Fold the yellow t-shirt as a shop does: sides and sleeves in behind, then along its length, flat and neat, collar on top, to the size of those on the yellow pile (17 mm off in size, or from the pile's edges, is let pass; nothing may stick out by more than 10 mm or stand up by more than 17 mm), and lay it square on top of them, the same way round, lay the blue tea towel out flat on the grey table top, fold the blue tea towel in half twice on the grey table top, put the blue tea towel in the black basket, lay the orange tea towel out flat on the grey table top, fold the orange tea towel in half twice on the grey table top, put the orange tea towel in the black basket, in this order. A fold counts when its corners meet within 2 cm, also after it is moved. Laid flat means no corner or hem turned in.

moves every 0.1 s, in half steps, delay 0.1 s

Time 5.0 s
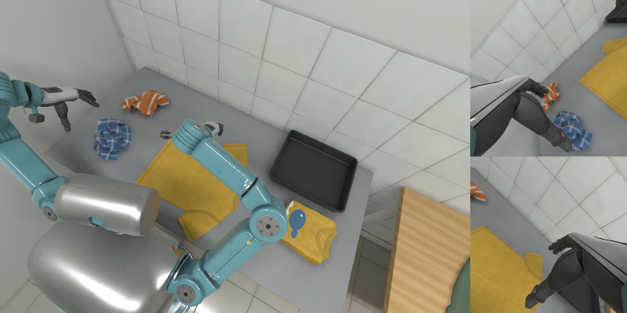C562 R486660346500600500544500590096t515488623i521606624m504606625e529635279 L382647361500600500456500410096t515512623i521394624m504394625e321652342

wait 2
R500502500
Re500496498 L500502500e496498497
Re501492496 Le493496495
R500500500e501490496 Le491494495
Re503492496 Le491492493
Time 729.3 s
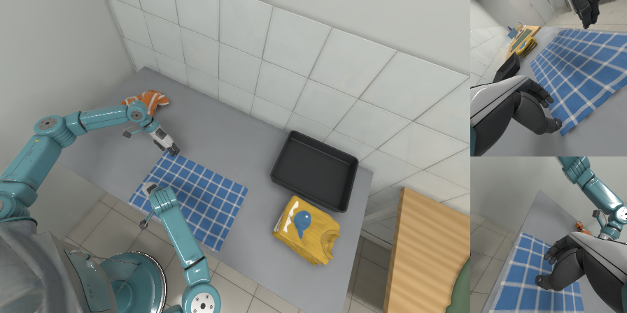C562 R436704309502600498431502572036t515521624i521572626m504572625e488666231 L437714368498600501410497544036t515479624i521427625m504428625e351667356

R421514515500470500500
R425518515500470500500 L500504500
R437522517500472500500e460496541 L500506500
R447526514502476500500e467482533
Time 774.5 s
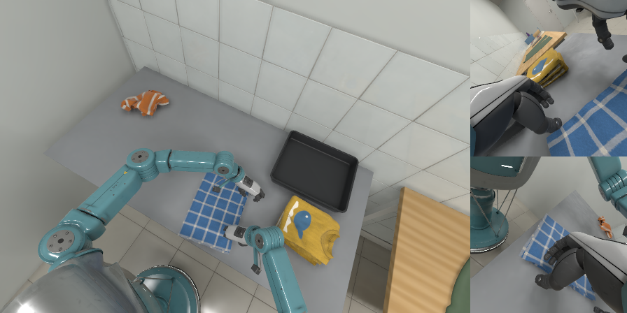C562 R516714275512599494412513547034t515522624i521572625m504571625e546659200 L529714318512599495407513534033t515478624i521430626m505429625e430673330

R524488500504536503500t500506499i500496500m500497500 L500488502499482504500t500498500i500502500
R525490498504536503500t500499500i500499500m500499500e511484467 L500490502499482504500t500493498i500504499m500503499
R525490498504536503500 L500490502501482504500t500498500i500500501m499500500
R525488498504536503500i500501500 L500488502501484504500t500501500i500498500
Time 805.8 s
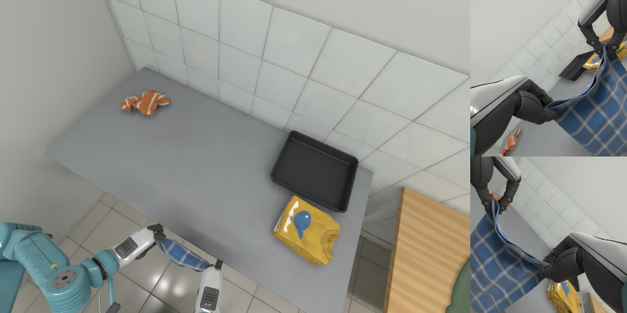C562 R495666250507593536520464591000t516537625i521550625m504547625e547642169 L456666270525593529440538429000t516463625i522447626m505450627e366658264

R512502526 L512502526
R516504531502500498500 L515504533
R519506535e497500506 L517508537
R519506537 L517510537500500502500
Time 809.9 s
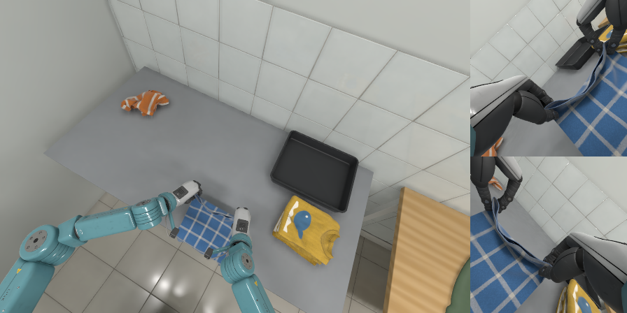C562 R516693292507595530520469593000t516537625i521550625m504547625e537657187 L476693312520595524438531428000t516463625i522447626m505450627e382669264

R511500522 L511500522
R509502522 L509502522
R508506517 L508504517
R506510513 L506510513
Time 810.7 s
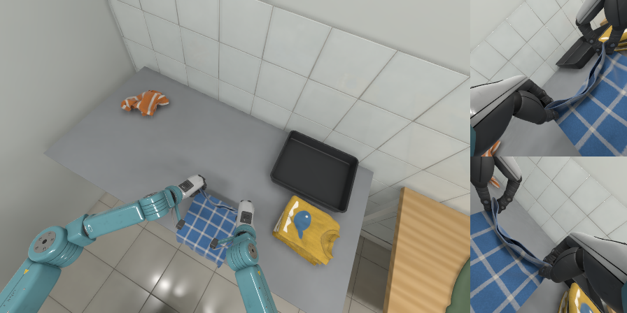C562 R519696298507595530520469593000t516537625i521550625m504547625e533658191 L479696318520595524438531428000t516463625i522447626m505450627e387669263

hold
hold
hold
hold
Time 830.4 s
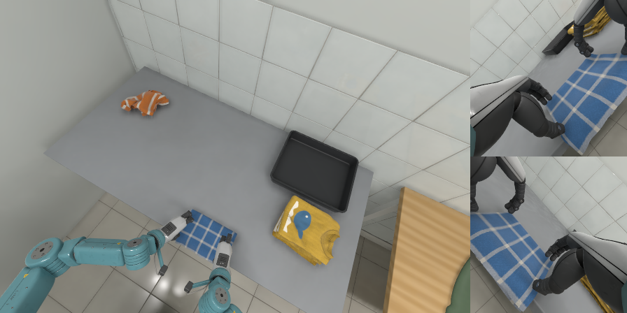C562 R502716266506597524524476594055t515512624i521581625m505582625e542678176 L464716285514597519440524424056t515489625i521418625m504418625e370692257

R486498470525500494500e510520471 L484498469523500483500
R486500472527500494500 L484502471523500483500
R486504472529500492500 L486504472523500481500
R484506469529500492500 L486506472523500481500e465526475
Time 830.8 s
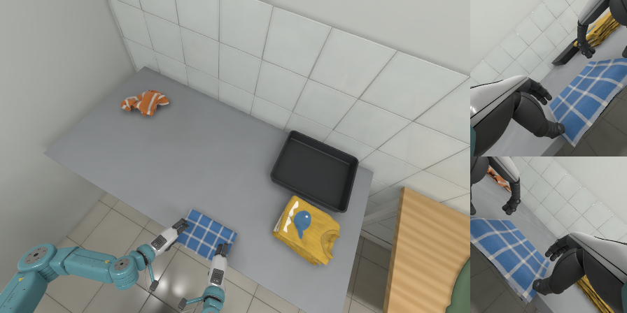C562 R500715260511590542523456587055t515512624i521581625m505582625e544683169 L461715279527590535444544429056t515489625i521418625m504418625e362697252

R484508469529500492500 L486508472523500481500e468526473
R484508471529500492500 L486508474525500481500e468530469
R484510473529500492500 L486512474525500481500e471532465
R485510476529500492500 L485512476525500481500
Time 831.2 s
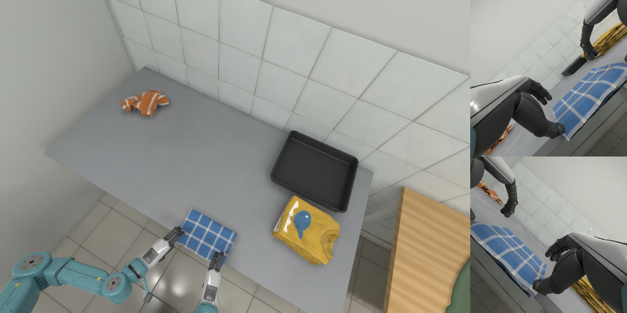C562 R496716254515578561520437575055t515512624i521581625m505582625e543691162 L458716274539578549452563439056t515489625i521418625m504418625e355704246

R489512478529500492500 L489512478525500481500i500501500
R490514482532500491500 L492512483525500479500
R494516487531500493500e486528486 L494516489523500481500
R495518491529500492500 L495520493523500481500
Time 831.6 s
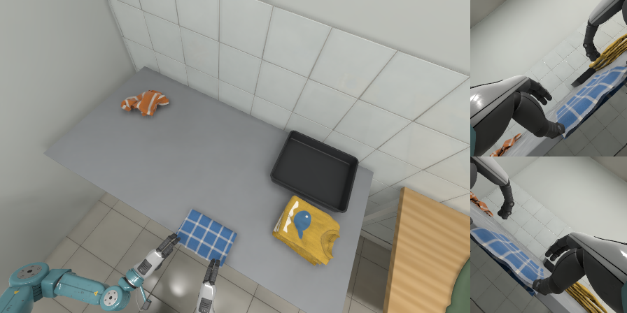C562 R494717250519564574516423562055t515512624i521581625m505582625e541699157 L456718270547564561461577450055t515489625i521418625m504418625e350710239

R497522493527500492500 L495522493523500481500
R499528494527500492500 L495526493523500483500e503516480
R499530494525500494500 L496530497520500485500
R501530496523500493500 L496530499520500485500
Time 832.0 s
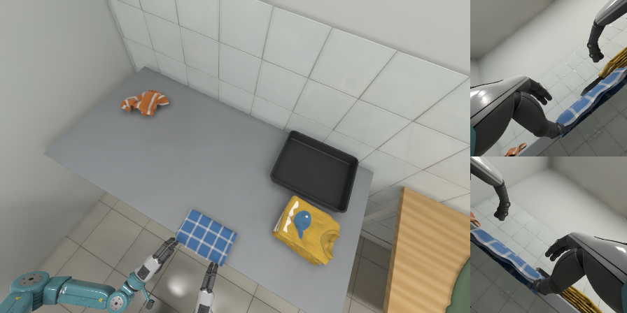C562 R493722248522543587511410542055t515512624i521581625m505582625e537705155 L455722268556543571473590466055t515489625i521419625m504418625e349714233

R500526498519500495500 L498526498516500486500
R500520498515500496500 L498520498512500490500
R500514498510500498500 L498514500509500495500
R500508500 L500508500505500497500
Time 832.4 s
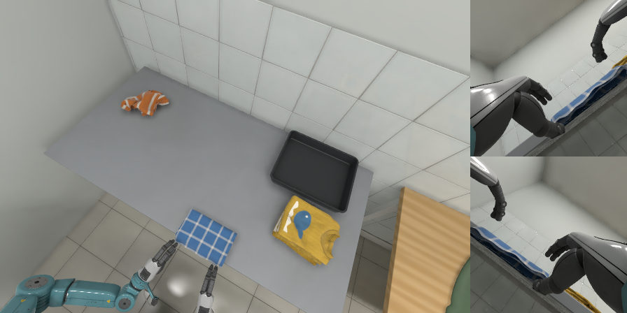C562 R493727248524529593507404528055t515512624i521581625m505582625e533709155 L455727268559529575482596477055t515489625i521419625m504418625e352717231

R500504500502500500500
hold
hold
hold
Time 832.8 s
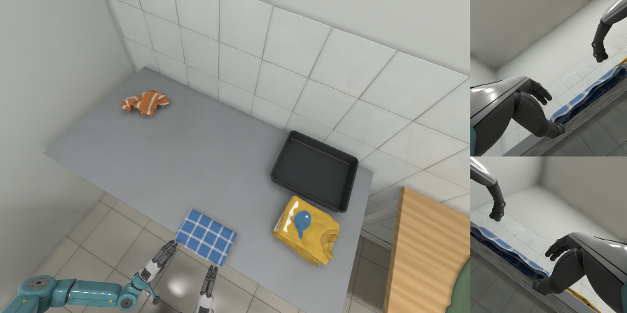C562 R493728248524526594507403525055t515512624i521581625m505582625e532710155 L455728268560526576484596479055t515489625i521419625m504418625e352717230

L500502502502500500500
R502502502502500498500 L500504502504500499500
R503504505507500497500 L501504504507500495500
R505508507510500498500 L503506508507500493500
R505508509513500496500 L504506511509498493500
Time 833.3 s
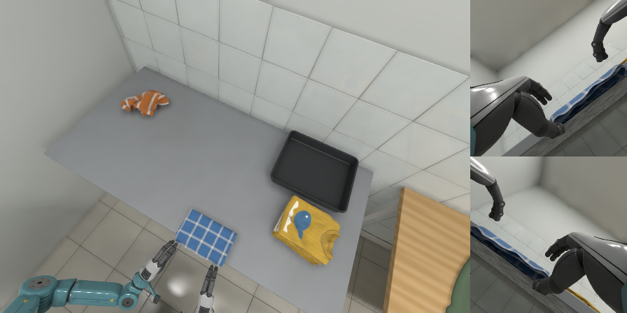C562 R494728248524524594506403523055t515512624i521581625m505582625e532710155 L455728269560523576485597482055t515489625i521419625m504418625e353718230

R505506509513500496500 L504506511511498492500
R505504509512500498500 L504506511511500492500
R507504509512500498500 L504504511509500491500
R506504511513500496500 L504504511509500493500
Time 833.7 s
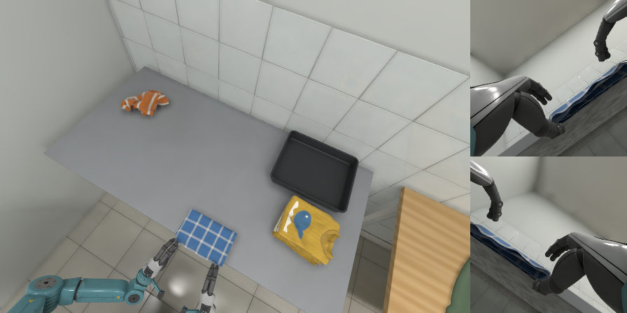C562 R495729250524514596504401514055t515512624i521581625m505582625e529712158 L456729271561514578491599489055t515489625i521419625m504418625e358719230

R504504511513500496500 L505504509511500494500
R504502511513500496500 L502502510511500494500
R505502509512500498500 L504500511509500491500
R507502509510500498500 L504500511509500491500
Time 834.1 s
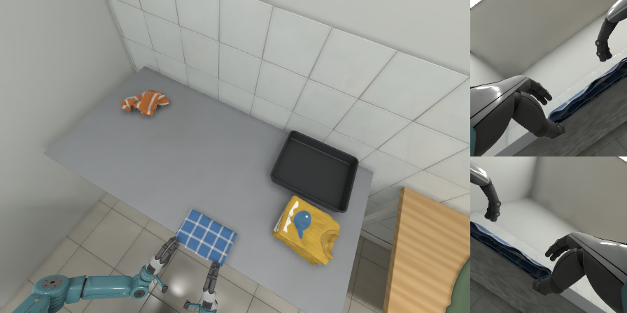C562 R496729252525504597501400504055t515512624i521581625m505582625e526713161 L457730273561504579497600497055t515489625i521419625m504418625e362720231

R506502511510502498500 L504502511509500493500
R506500511510502498500 L504502511507500495500
R505498509508500497500 L504498511507500495500
R507496509506500499500 L505496509505500495500
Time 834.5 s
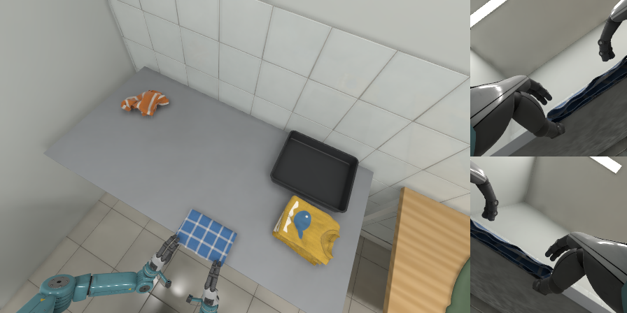C562 R497729255525496597499400496055t515512624i521581625m505582625e522715164 L457730275561496579502600503055t515489625i521419625m504418625e367720231

R504496511504500499500 L505496509505500497500
R503496508502500498500 L505496509
R503496507502500500500 L503496508
R503498505502500500500 L501498506
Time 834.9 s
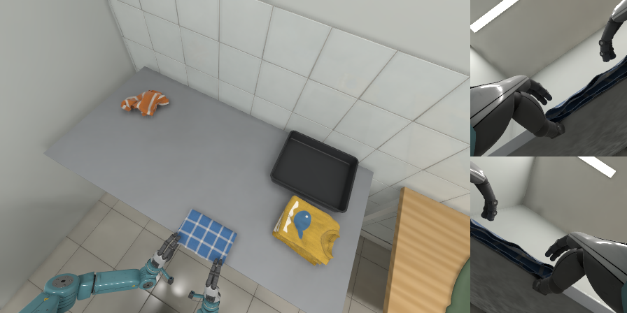C562 R498728257525492597498400492055t515512624i521581625m505582625e521714165 L459728277562492578505600507055t515489625i521419625m504418625e370720232

hold
L502500500500500498500
hold
hold
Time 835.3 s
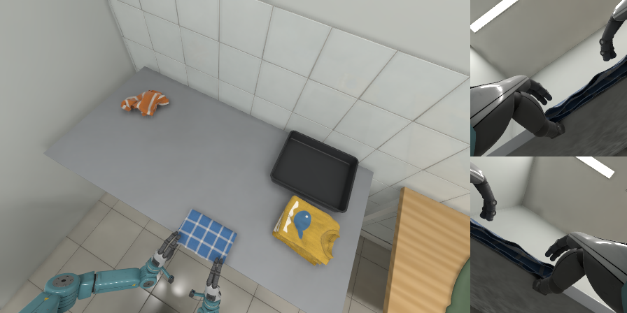C562 R499728257525491596498400491055t515512624i521581625m505582625e521714166 L459728278561491578505600507055t515489625i521419625m504418625e370720232

hold
hold
L498498500
R500498500 L498496498
R498498498 L499494496
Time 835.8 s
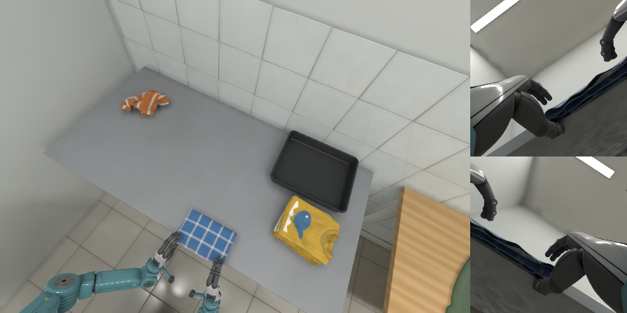C562 R499728257525491596498400491055t515512624i521581625m505582625e521714166 L459728278561491578506600507055t515489625i521419625m504418625e370720232

R499496496 L497494493t500499500
R497496493 L497494493
R497496493 L497494492
R495496491 L496494489t500496500
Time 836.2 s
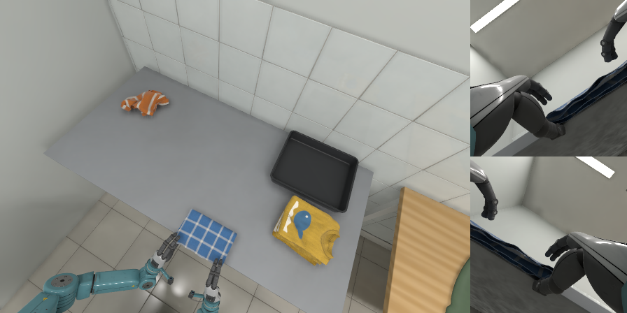C562 R498727257525491596498400492056t515511624i521581625m505582625e521714165 L458727277561491578505600507058t515491625i521419625m504418625e369720232

R496494489 L496494489t500495500
R495494491 L495496491
R495494493 L497496493500500502500t500499500
R497494493e508494501 L497494493t500501500
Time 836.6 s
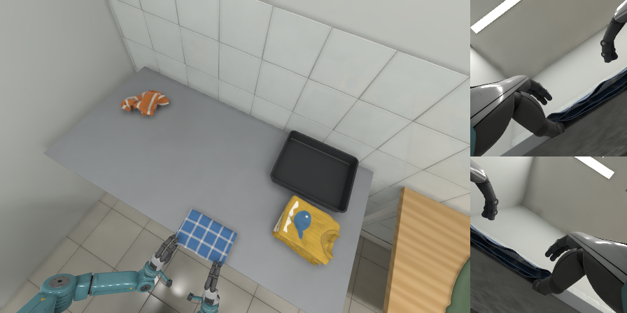C562 R497726255525491596498400492055t515512624i521581625m505582625e522714164 L457726275561491578506600507054t515487625i521419625m504418625e367720232

R499494494498500500500 L497492495
R498492498 L498492498
R498492498 L498492498498500502500
R500492498498500502500 L498494498
